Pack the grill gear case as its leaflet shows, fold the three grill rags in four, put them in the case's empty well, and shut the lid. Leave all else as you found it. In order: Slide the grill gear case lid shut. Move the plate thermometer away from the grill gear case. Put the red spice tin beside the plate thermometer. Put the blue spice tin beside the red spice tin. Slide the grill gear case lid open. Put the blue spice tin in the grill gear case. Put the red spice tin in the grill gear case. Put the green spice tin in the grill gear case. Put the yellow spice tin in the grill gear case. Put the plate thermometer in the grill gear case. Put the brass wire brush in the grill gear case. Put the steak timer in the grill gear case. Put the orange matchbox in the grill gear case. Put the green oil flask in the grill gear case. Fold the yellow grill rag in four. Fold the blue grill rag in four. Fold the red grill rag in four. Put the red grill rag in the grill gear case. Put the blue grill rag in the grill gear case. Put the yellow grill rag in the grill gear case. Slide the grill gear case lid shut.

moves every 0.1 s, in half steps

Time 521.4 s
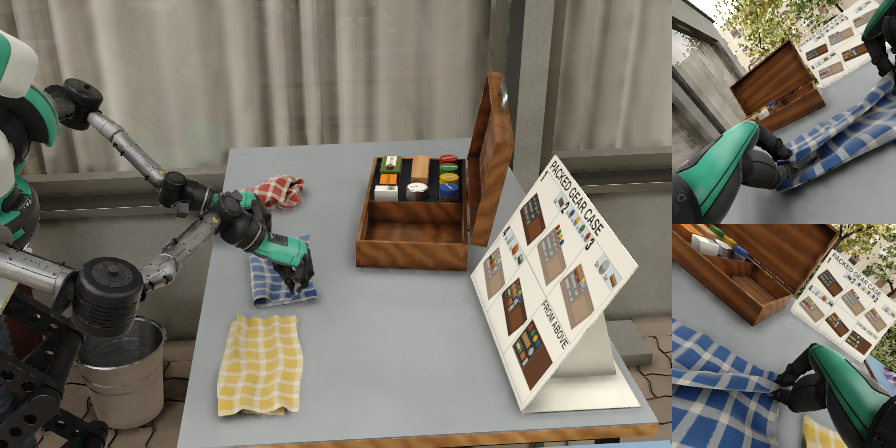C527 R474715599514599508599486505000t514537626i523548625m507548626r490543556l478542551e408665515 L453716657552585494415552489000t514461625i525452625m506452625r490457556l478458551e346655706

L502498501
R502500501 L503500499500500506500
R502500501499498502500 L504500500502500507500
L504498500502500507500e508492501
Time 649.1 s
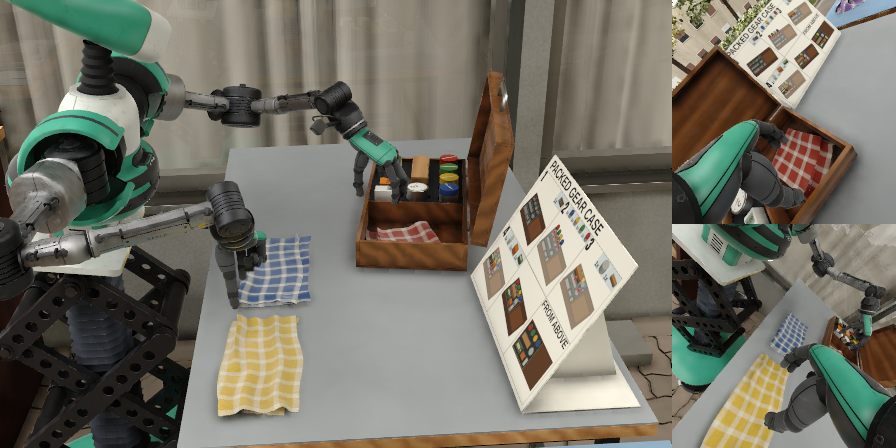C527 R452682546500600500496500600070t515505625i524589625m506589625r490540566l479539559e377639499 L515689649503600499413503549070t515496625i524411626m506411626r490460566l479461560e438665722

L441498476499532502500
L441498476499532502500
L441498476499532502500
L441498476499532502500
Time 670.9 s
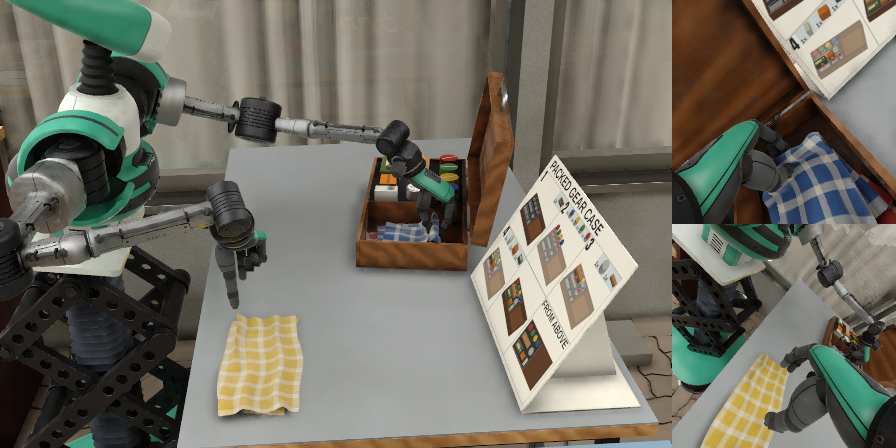C527 R452682546500600500496500600070t515505625i524589625m506589625r490540566l479539559e377639499 L546710648493600501401493513000t515460623i523444624m507445625r490457556l478458551e451663692

L504500500502500505500
L504500500500500504500
L503502499500500506500
L504502500500500506500
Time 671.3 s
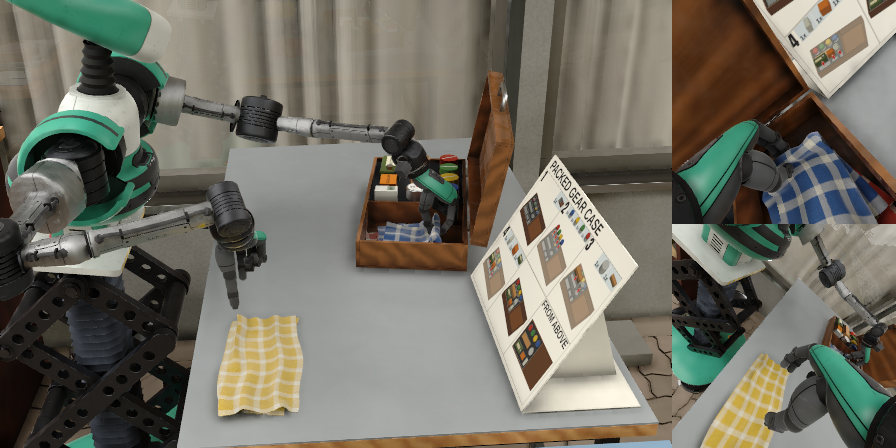C527 R452682546500600500496500600070t515505625i524589625m506589625r490540566l479539559e377639499 L547710648488599501402488513000t515460623i523444624m507445625r490457556l478458551e452661689

L504502500502500505500
L505502498502500505500
L504502500502500507500
L504500500
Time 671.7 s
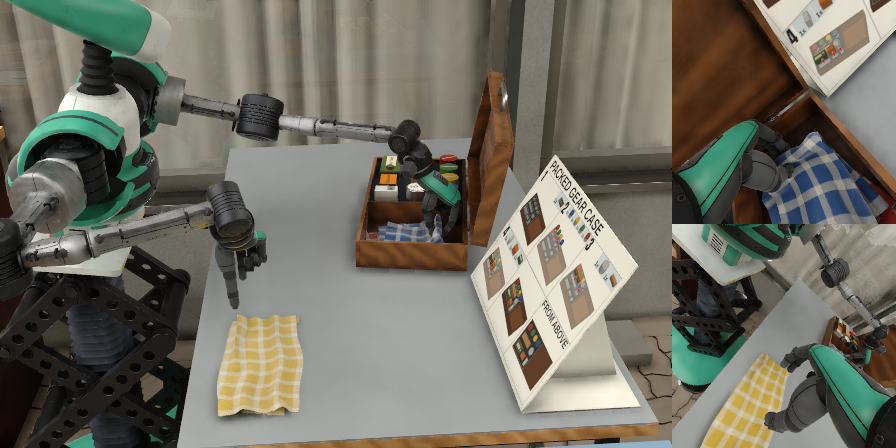C527 R452682546500600500496500600070t515505625i524589625m506589625r490540566l479539559e377639499 L548711648484599502402484513000t515460623i523444624m507445625r490457556l478458551e453658683

L504500500500500504500
hold
hold
hold
L500494500t501493497i499503499m499504497
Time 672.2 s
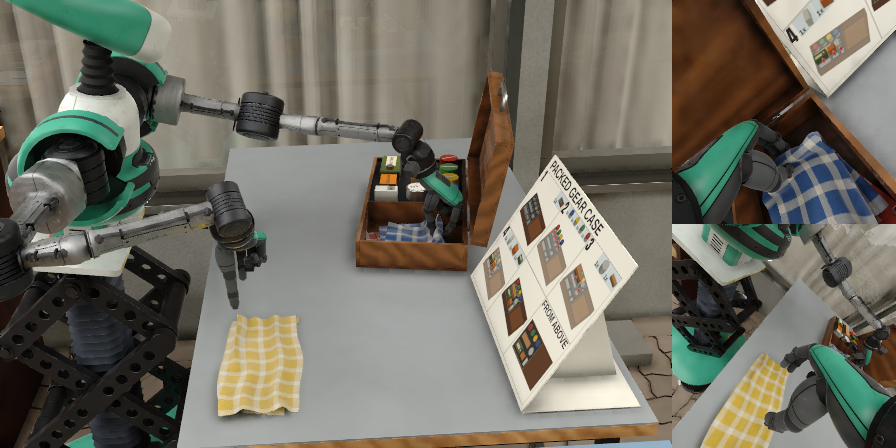C527 R452682546500600500496500600070t515505625i524589625m506589625r490540566l479539559e377639499 L548711648483598503402482513000t515460623i523444624m507445625r490457556l478458551e453655679

L500490500t500503500i500495500m500495499r500502503l500500502
L500486500t500515501i501487501m500486500r500501505l501503505
L497488501t500519502i501485501m500483501r500502506l501503508
L497492501
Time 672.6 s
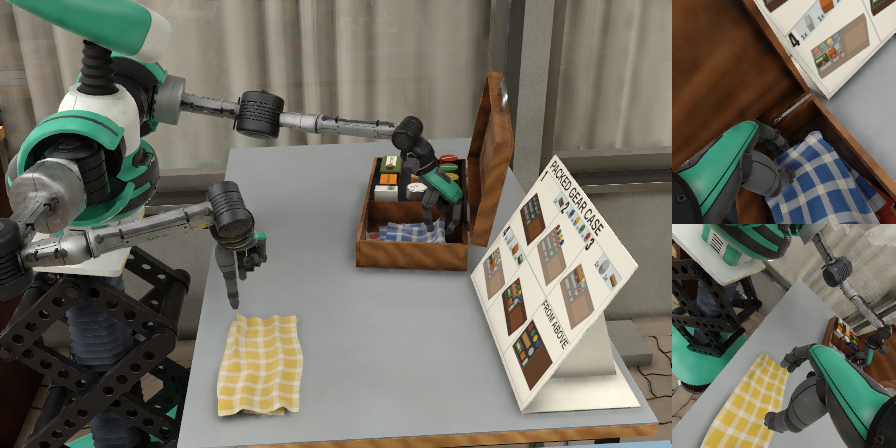C527 R451682546500600500496500600070t515505625i524589625m506589625r490540566l479539559e377639499 L548709648483598503402483513022t515471624i524433625m506434625r490459561l479461556e453655680

L499498502m500492500r500500502
Lm500495500r500500502
Lr500500502l500500501
Lm500494501r500500502
Lr500500502
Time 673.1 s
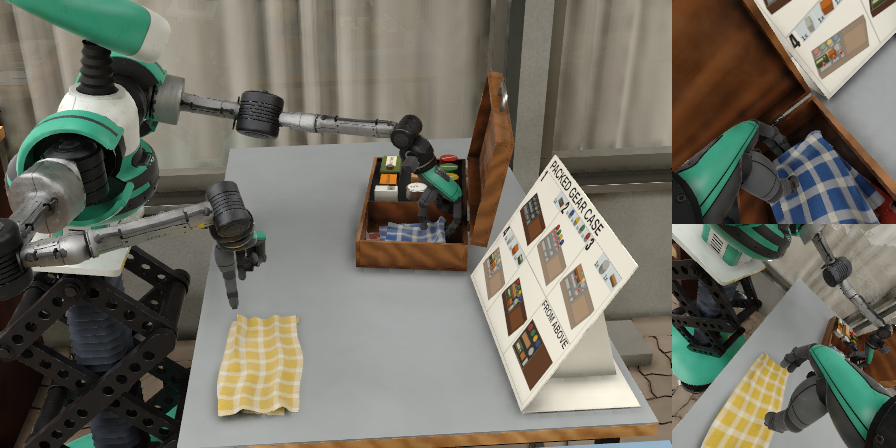C527 R451682546501600500496500600070t515505625i524589625m506589625r490540566l479539559e377639499 L548709648483599503402483513035t515479624i524428625m506430625r490459565l479461560e453655681

Lm500494501
Lm500494501r500501501
Lm500493501
L502498501500500500500
L500494500499500497500
L500494500498500495500m500494501
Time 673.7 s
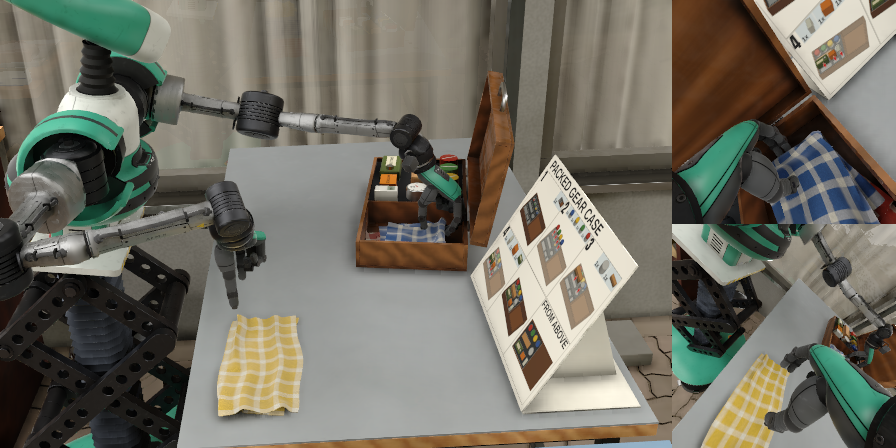C527 R451682546501600500496500600070t515505625i524589625m506589625r490540566l479539559e377639499 L548708648484599502402484513037t515479624i524428625m506426625r490460566l479461560e453656682

L499494502498500493500
L497494501500500494500
L497492501500500496500m500499500
L496492499498500495500m500503499
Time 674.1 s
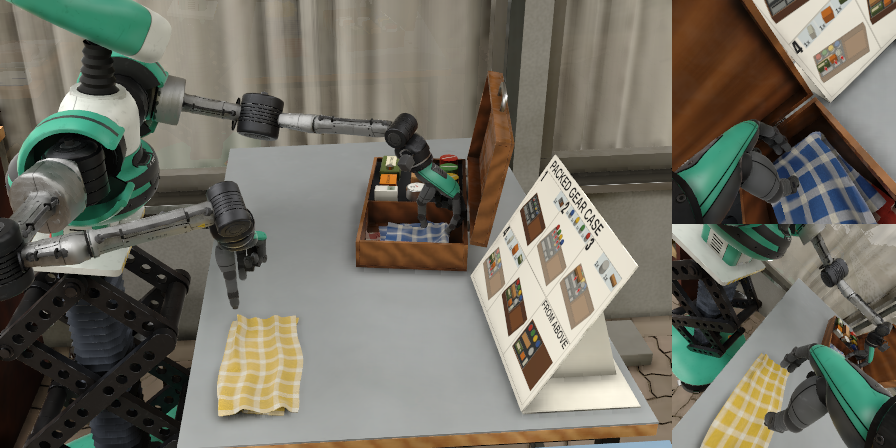C527 R452682546500600500496500600070t515505625i524589625m506589625r490540566l479539559e377639499 L548707648488599502402488513039t515479624i524428625m506423626r490460566l479461560e453658687

L498492499498500493500m500505499
L498492499498500493500
L499488502498500493500
L500484500499500491500
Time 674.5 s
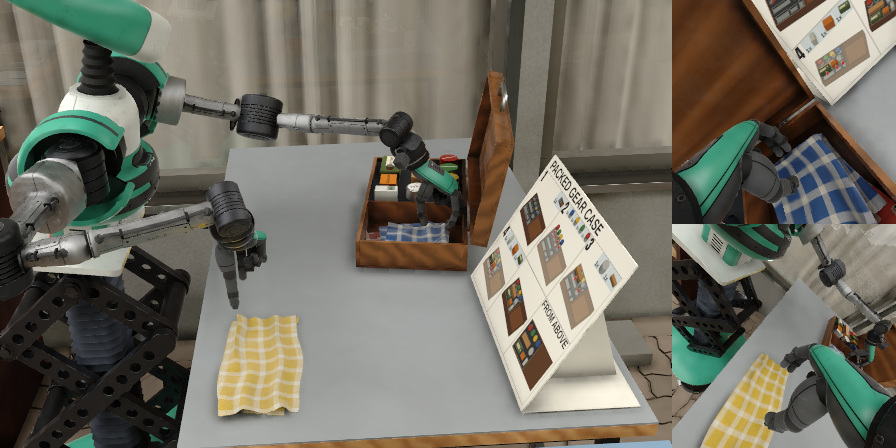C527 R452682546500600500496500600070t515505625i524589625m506589625r490540566l479539559e377639499 L548705648493600501401493513037t515479624i524428625m506427625r490460566l479461560e452660691

L500480500500500489500
L500478500498500489500
L500478500498500489500
L497476503498502489500
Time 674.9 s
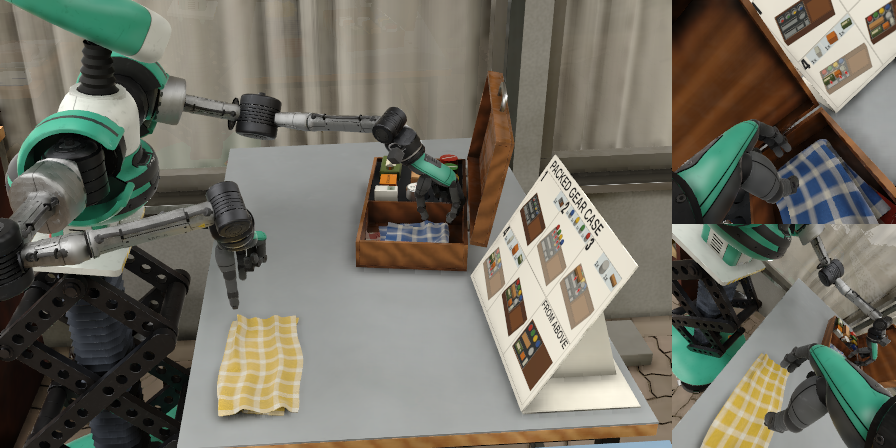C527 R451682546500600500496500600070t515505625i524589625m506589625r490540566l479539559e377639499 L548701648502600500401502513037t515479624i524428625m506427625r490460566l479461560e451661695

L487474506499504491500
L471472515498506495500
L456472520499508497500e480504559
L448474526500510500500e477502564
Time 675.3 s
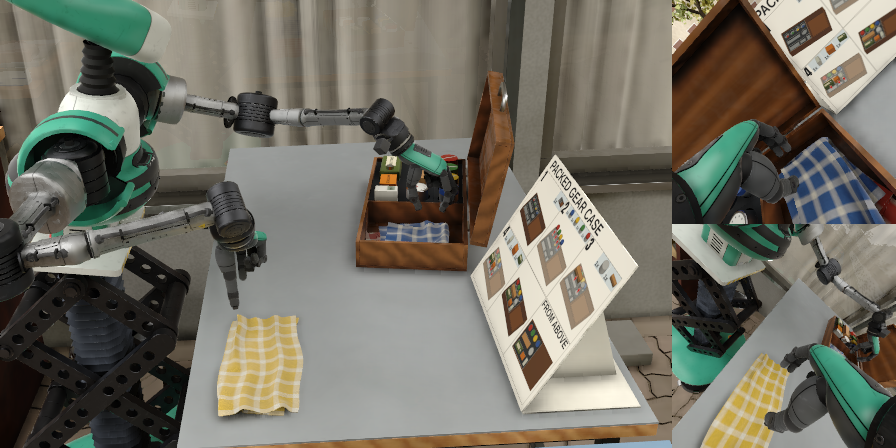C527 R452682546500600500496500600070t515505625i524589625m506589625r490540566l479539559e377639499 L543695650507600499402507517036t515479624i524428625m506428625r490460566l479461560e448663705

L446472525500512500500
L446474525499512502500
L449474522499510502500
L461480518501508503500
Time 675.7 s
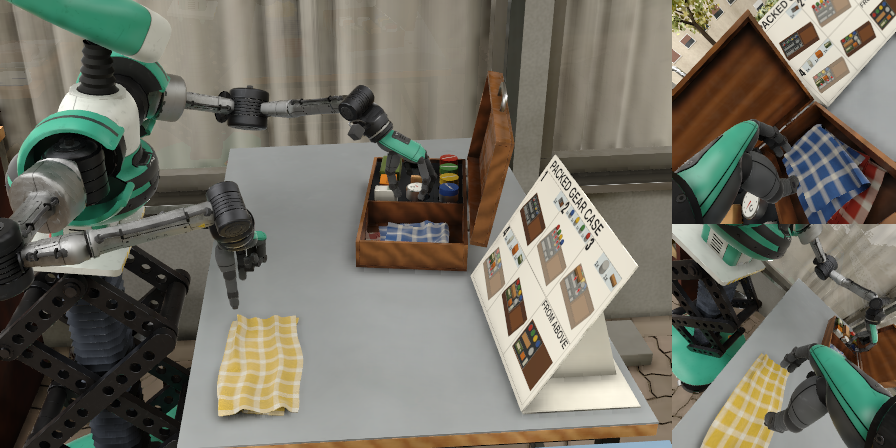C527 R452682546500600500496500600070t515505625i524589625m506589625r490540566l479539559e377639499 L532690655507600498403507524036t515479624i524428625m506428625r490460566l479461560e442664716

L474486512501506503500
L485494505
hold
L500498500
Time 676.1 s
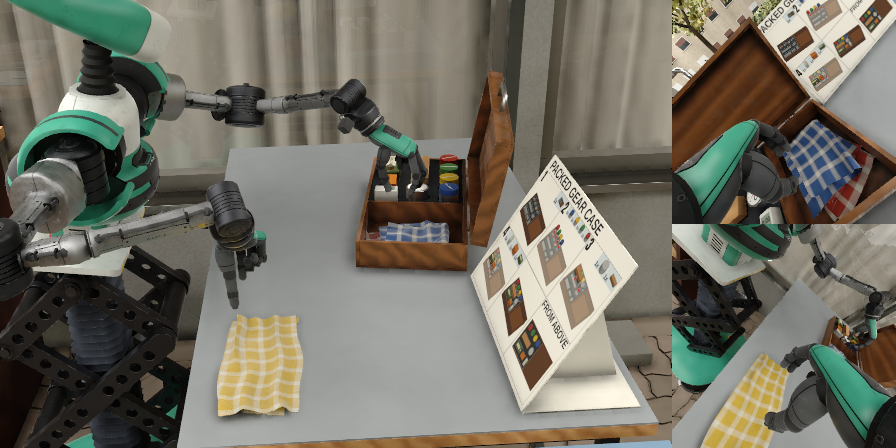C527 R451682546500600500496500600070t515505625i524589625m506589625r490540566l479539559e377639499 L528688657506600498404506526036t515479624i524428625m506428625r490460566l479461560e441663719

hold
hold
hold
R502510501 L493496512499500497500
R504524501 L484492526498502495500i500499500
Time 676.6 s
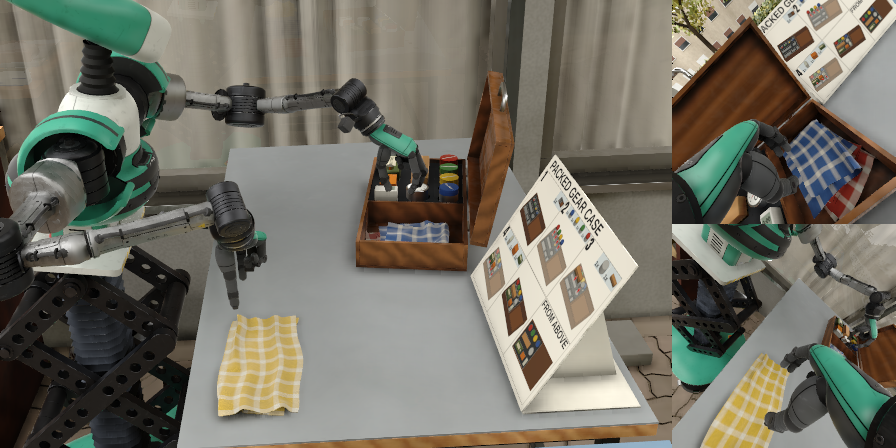C527 R452682546501600500496500600070t515505625i524589625m506589625r490540566l479539559e377639499 L528688657506600498404507527036t515479624i524428625m506428625r490460566l479461560e440663720

R508540503 L473488545498502495500
R511550504 L464484557498504493500t500501500m500499500
R514558503 L457480570496504492500
R514564503502502501500 L453480576495504490500i500499500
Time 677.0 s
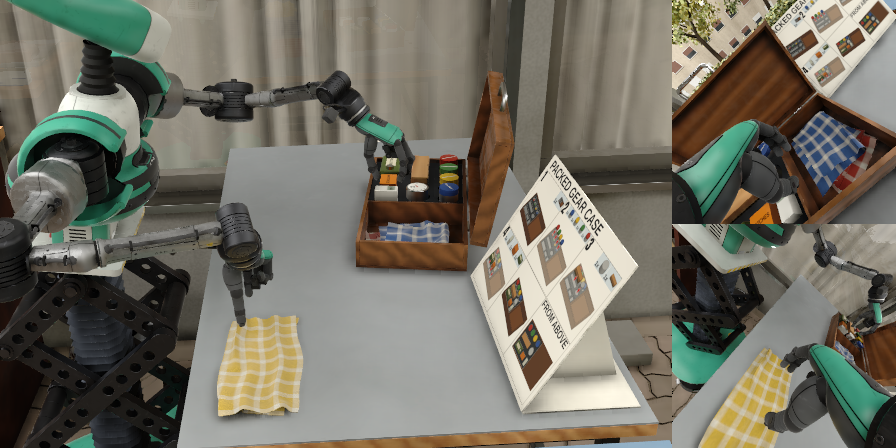C527 R454692546500600500496500600070t515505625i524589625m506589625r490540566l479539559e379639499 L522685668512599496405512529038t515480624i524427625m506427625r490460566l479461560e431664731

R513566505 L451478580495504490500e424480574
R511564504 L451478580497504490500t500501500m500499500e419470570
R509554503 L451478582496504492500
R508544501 L451478580495504490500i500499500
